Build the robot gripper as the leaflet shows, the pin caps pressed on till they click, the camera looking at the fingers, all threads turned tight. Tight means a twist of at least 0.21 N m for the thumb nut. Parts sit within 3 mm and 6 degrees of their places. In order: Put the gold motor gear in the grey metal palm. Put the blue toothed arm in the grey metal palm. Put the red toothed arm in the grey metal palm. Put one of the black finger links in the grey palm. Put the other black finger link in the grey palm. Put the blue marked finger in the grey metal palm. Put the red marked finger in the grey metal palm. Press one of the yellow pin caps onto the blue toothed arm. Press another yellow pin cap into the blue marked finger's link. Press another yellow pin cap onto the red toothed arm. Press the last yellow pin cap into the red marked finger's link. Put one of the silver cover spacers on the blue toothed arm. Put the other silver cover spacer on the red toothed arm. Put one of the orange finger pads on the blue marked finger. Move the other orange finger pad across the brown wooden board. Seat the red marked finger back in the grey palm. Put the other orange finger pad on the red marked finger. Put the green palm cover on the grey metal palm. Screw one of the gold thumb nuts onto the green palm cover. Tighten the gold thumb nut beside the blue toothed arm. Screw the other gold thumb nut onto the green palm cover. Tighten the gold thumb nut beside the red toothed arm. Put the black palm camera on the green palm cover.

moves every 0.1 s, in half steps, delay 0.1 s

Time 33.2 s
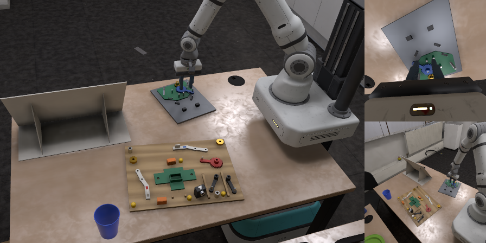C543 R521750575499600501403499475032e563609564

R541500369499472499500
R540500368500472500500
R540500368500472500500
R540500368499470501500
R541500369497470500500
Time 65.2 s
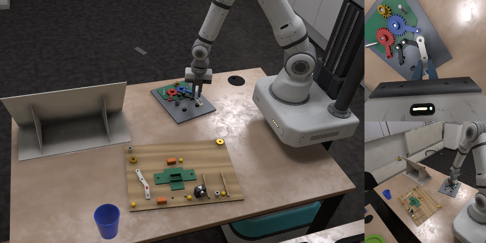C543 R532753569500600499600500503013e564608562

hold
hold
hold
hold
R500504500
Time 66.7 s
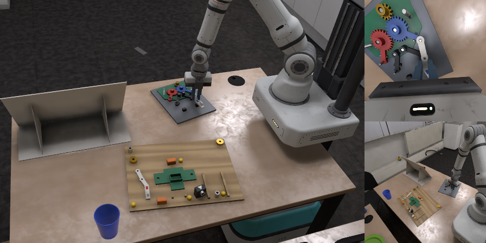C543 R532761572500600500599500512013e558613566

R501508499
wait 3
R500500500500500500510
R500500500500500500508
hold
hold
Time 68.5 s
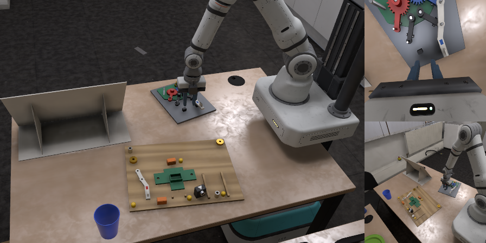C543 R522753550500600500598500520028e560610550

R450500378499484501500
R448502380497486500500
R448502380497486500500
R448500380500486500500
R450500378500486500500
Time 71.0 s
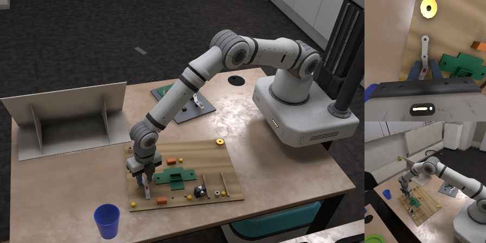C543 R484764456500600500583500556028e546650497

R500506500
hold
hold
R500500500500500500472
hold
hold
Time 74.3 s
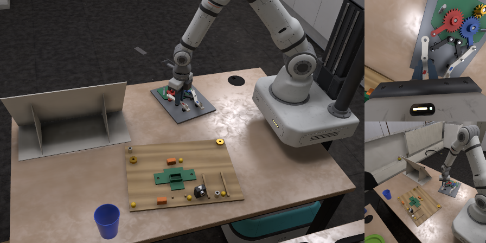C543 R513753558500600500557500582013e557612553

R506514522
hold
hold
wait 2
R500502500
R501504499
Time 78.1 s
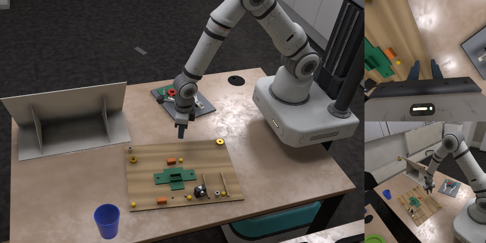C543 R515753504500600500508500600028e559615522

R502530407499472499500
R501538445497480500500
R501530477499488501500
R499516496
R499504499
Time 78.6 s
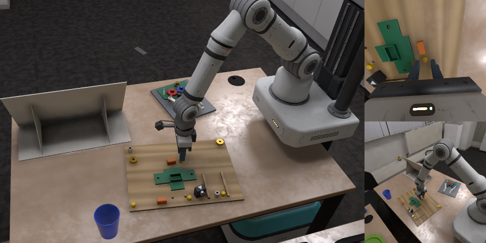C543 R516760484500600500487500599028e558622509

hold
hold
R500510500
R500518500
R500524500
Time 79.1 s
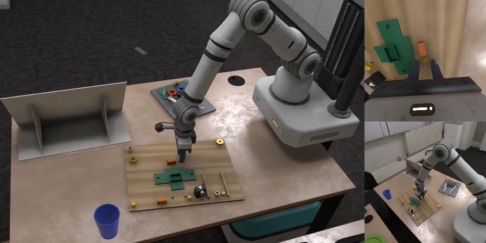C543 R516761484500600500486500599028e557623509

R500520500
R500516500
R500510500
hold
hold
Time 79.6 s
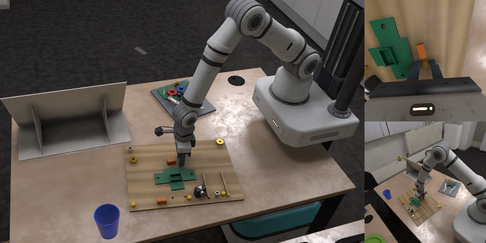C543 R516766483500600500486500599028e555626508

R500500500499500499472
hold
R500500500500500500500
hold
hold
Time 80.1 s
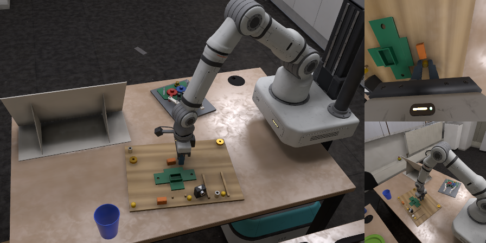C543 R516766483500600500486500599015e555627508

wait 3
R501480501
R500458506500502500500
R503436524500508500500
R506434548500516500500
R511450584500524500500
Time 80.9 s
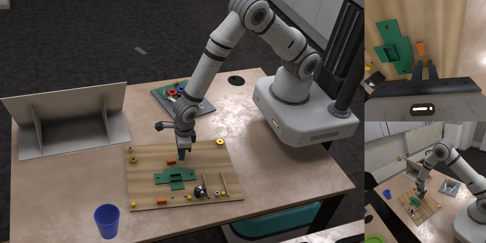C543 R516759485500600500488500599014e558621511

R515474613500532500500
R519492631501536499500
R517498635501538499500
R518500637501538499500
R518500637500538500500
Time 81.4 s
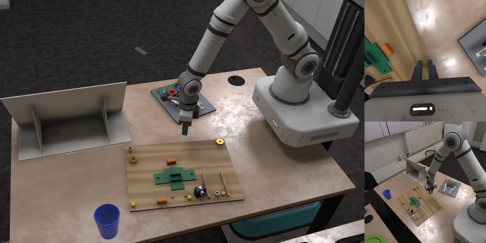C543 R519752512500600499515501599014e561612528

R518500637503536500500
R517500635503536500500
R517500635503538500500
R517500638500538500500
R517500638501538499500
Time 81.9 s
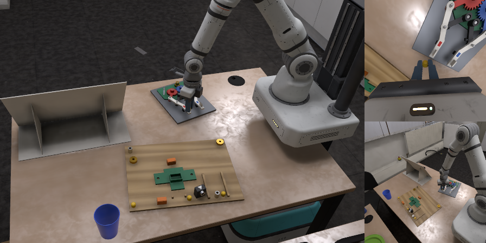C543 R524752546500600499546501589014e561609548

R518500637501536499500
R516504628503534500500
R514506617503530500500
R510514585501522499500
R506518554501514499500
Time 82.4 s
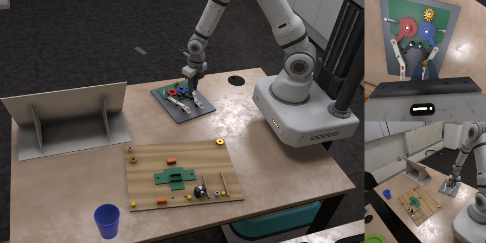C543 R528752579500600499571501571014e564609568

R503514524
hold
hold
R500500500
hold
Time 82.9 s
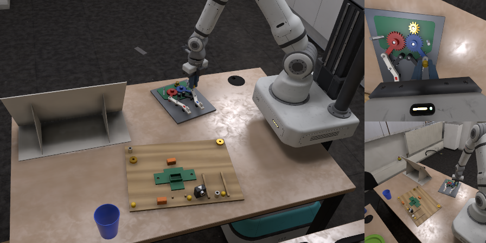C543 R529755586500600500575500566014e563611573

R499502501
R499504501
R499508501
R500510500
R500510500
R500510500
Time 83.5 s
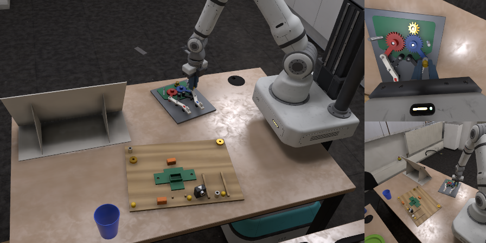C543 R528756586500600500575500566014e562612574

R500508500
R500508500
R500510500
R500508500
R500506500499502501500
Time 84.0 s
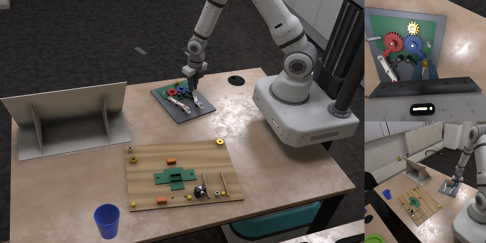C543 R528759586500600500575500566014e560614574

R500508500
R500512500
R500514500
hold
hold
R499508501
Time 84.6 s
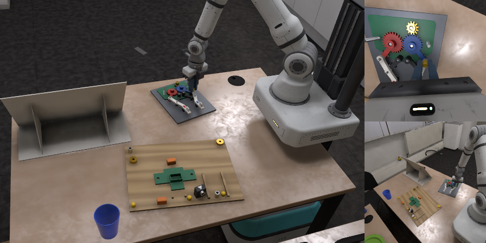C543 R529759586499600500575501566014e560614575

R499502501501500499510
R499502501501500499508
hold
hold
R500494500
R500480500
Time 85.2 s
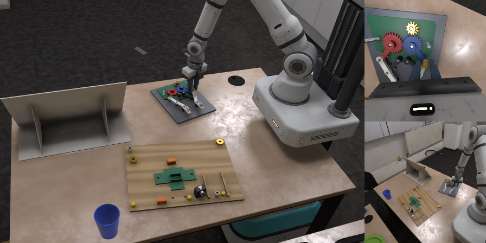C543 R528760587500600500575500566022e560615575

R502462496500500500507
R504460483499498501500
R508468461500494500500
R512484424500490500500
R518492392500484500500
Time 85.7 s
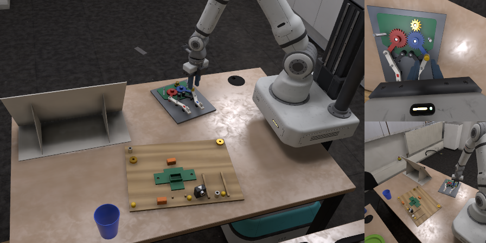C543 R529753583500600500574500567029e565609571

R522498369500478500500
R523500364500472500500
R524500362500470500500
R526500361499468499500
R524500360497468500500
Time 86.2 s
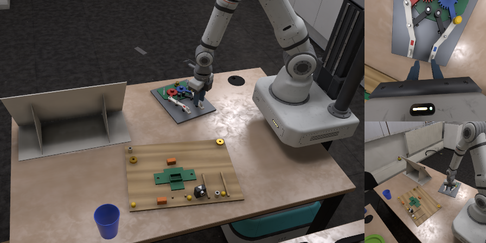C543 R534752552500600501560500580029e565606551

R524500360497468500500
R523500361497470500500
R523500361499468499500
R523500361499468499500
R524500360500468500500
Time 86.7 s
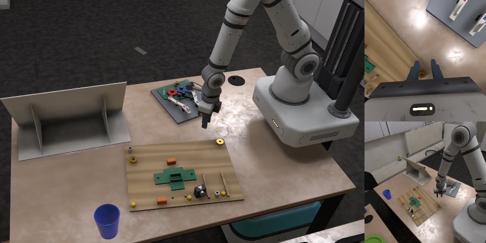C543 R541752518500600500536500593029e569606529

R524500360499470501500
R523500358497468500500
R523502361497468500500
R522502360499468499500
R523500358499470499500
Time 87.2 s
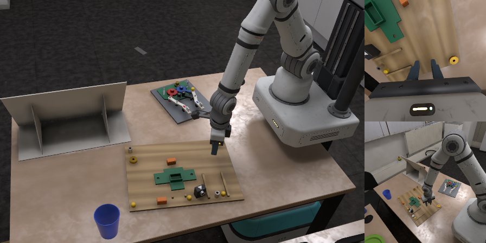C543 R547752483499600501510500600029e576609508

R523502361499470499500
R522516375497474500500
R518530395497480500500
R511540431499488499500
R503540465499492499500
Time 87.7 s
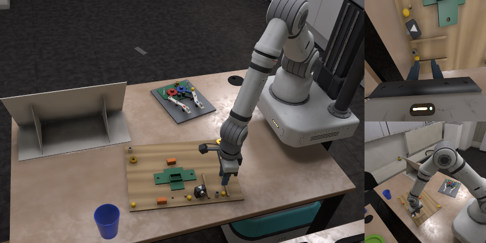C543 R553755451500600500486500599029e581617491

R499528490
hold
hold
hold
R500510500
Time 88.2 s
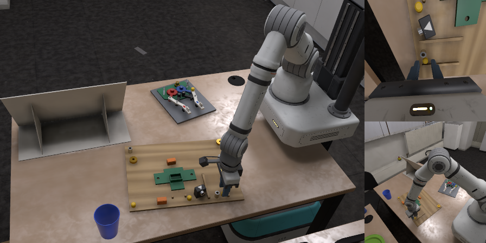C543 R553760447500600500483500599029e580622486

R503518500500500503500
R503524500
R500520500
R500516500
R500510500
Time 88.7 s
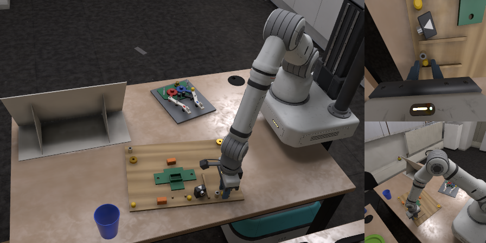C543 R553764447499600500483500599029e579624484

R500506500
hold
hold
R500498500500500500471
hold
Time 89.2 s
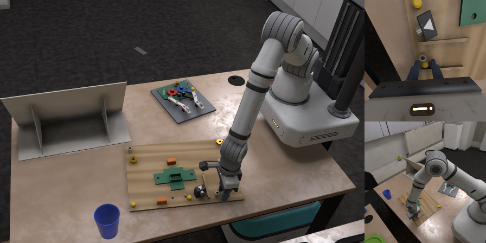C543 R553766447499600500483500599029e578626484

hold
hold
hold
hold
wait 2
R500480500
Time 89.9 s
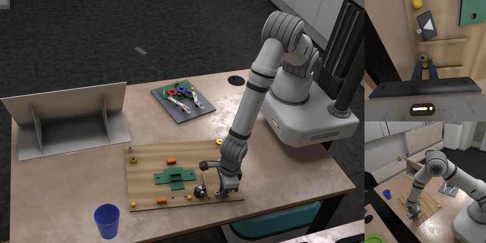C543 R553766447499600500483500599014e578626484

R500458503500502500500
R497438521500508500500
R493434549501514499500
R486450586501522499500
R481474614500530500500
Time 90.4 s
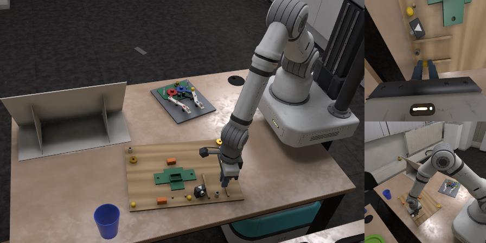C543 R552754453499600500489500599014e581617491

R479492629500538500500
R477498633500542500500
R477498636501544499500
R479500638503544500500
R479500638503542500500
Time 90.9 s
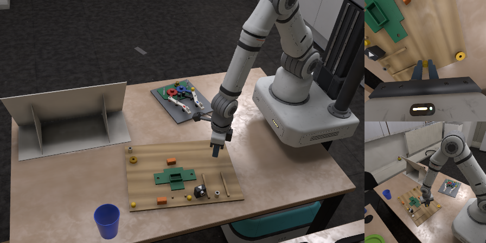C543 R546752486500600499523501597014e576609508

R477500636501542501500
R476500638500544500500
R476500638501544499500
R477500636501544499500
R477500636503542500500
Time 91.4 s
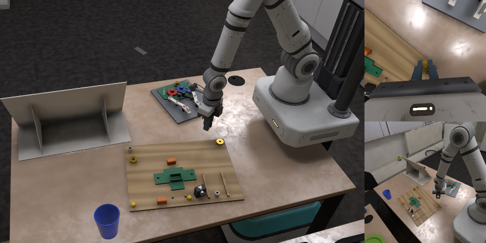C543 R541752520500600499558501582014e569606528

R477500636501542501500
R476500638501544501500
R476500638503544500500
R474502636501542499500
R476504629501536499500
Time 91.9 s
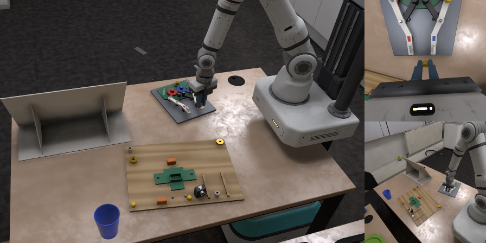C543 R535752554500600499584501555014e566605551

R480506618503530500500
R486512586503522500500
R490518555501514501500
R493516525
hold
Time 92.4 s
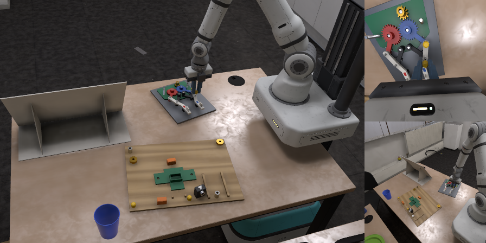C543 R531755576499600500593501536014e564609567

R499500501501500499500
hold
hold
hold
R500502500
R501504499
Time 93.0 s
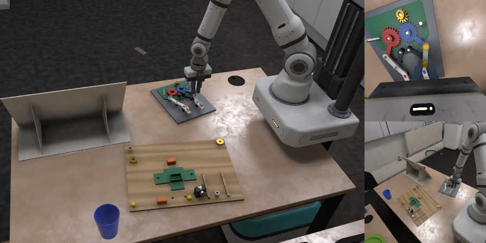C543 R531755577500600500593500536014e563610567

R501508499
R500510500
R500510500
R500510500
R500508500
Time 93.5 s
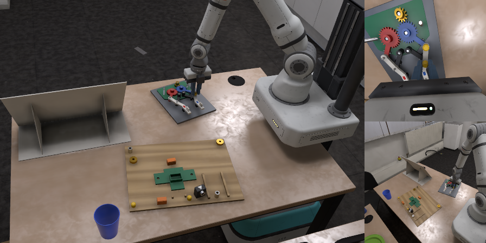C543 R531757576500600500593500536014e561611568

R500508500
R500506500
R500506500
R500508500
R500510500
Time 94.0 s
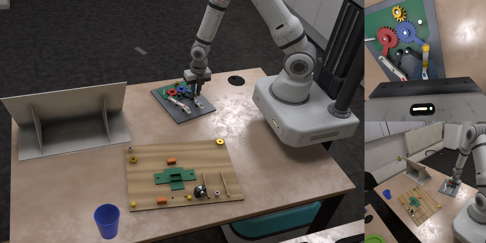C543 R531759576500600500593500536014e560612568

R500512500
R500512500
hold
hold
R500506500
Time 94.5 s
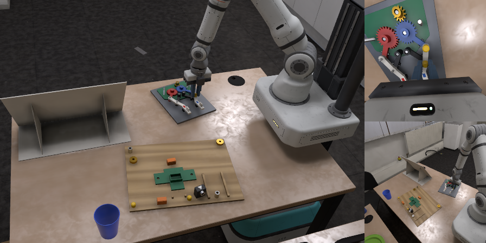C543 R531759576500600501593500536014e559613568

R500502500499500499510
R500502500499500499508
hold
R500500500
R500496500
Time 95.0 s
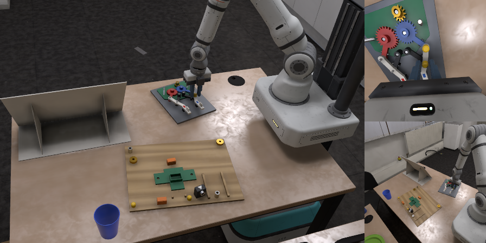C543 R531760576500600500593500536022e559613568

R500480500
R500466497500500500507
R499460493
R500468479500498500500
R496482447500492500500
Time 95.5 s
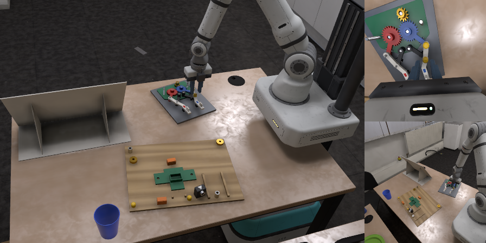C543 R531753576500600500593500536029e563609567

R496492412500484500500
R493498385500476500500
R493500372500472500500
R493500367499468501500
R493500364499464501500
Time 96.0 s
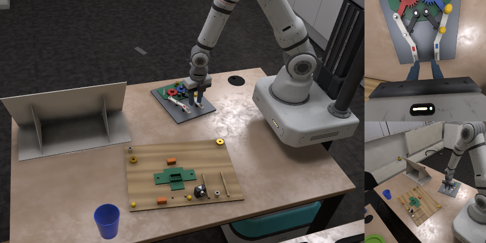C543 R530752551500600501585500552029e564607552

R492500365497464500500
R492500365499464499500
R492500365499464499500
R492500365499464501500
R492500365499464501500
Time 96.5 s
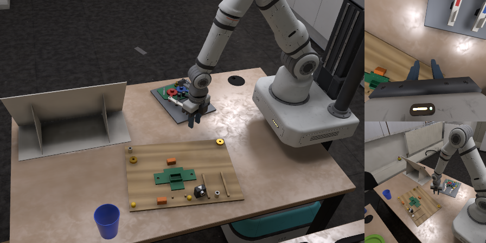C543 R528752517500600501565499576029e564608531

R492500365497464500500
R490500364499462499500
R492500365499462499500
R490502364499464501500
R492502365499464501500
